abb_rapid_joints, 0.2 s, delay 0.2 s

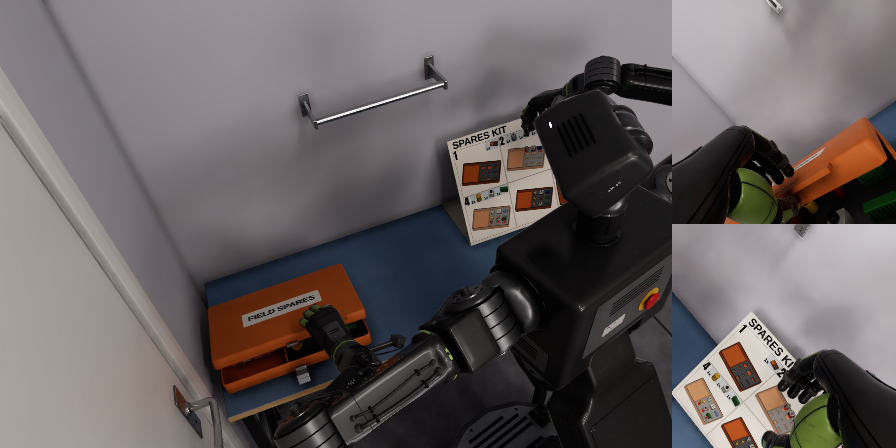R joints 118 84 -94 133 80 -76 48, 393 -302 329, 5 3 -100, 100 5 6, 46, tips 15 17 124, 21 77 125, 4 77 125, -12 78 122, -28 80 109. L joints 45 94 -99 132 -55 -52 125, 387 359 135, 65 4 -76, -76 8 -64, 19, tips 15 -30 125, 21 -64 126, 4 -64 126, -13 -64 121, -28 -66 109. Torso joints 455. Base. Camera -315 591 1152, 66 -29 -69, -53 -83 -15
T_ROB_R: MoveAbsJ [117.7,84.4,-94.3,132.6,79.6,-76.4,47.9], vmax, fine, tool0;
T_ROB_R: g_MoveTo 45.7;
T_ROB_R: Set_thumb [15.1,16.6,124.3];
T_ROB_R: Set_index [21.0,77.4,125.4];
T_ROB_R: Set_middle [3.8,77.3,125.3];
T_ROB_R: Set_ring [-12.4,77.6,121.7];
T_ROB_R: Set_little [-27.8,79.6,108.9];
T_ROB_L: MoveAbsJ [45.3,94.2,-98.7,131.9,-55.3,-52.1,125.1], vmax, fine, tool0;
T_ROB_L: g_MoveTo 18.6;
T_ROB_L: Set_thumb [15.3,-30.0,124.7];
T_ROB_L: Set_index [21.0,-63.6,125.5];
T_ROB_L: Set_middle [4.1,-63.5,125.6];
T_ROB_L: Set_ring [-12.7,-63.6,121.5];
T_ROB_L: Set_little [-27.8,-66.4,108.9];
Set_torso [455.0];
Set_base [0.0,0.0,0.0];

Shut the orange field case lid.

T_ROB_R: Set_thumb [15.2,16.4,124.3];
T_ROB_R: Set_little [-27.8,79.8,108.9];
T_ROB_L: MoveAbsJ [40.4,88.5,-103.3,124.7,-67.8,-61.8,136.4], vmax, fine, tool0;
T_ROB_L: g_MoveTo 16.4;
T_ROB_L: Set_thumb [14.2,-31.8,123.9];
T_ROB_L: Set_index [20.9,-63.2,125.1];
T_ROB_L: Set_middle [4.1,-63.5,124.8];
T_ROB_L: Set_little [-27.8,-66.7,108.9];
Set_base [0.1,0.0,0.0];
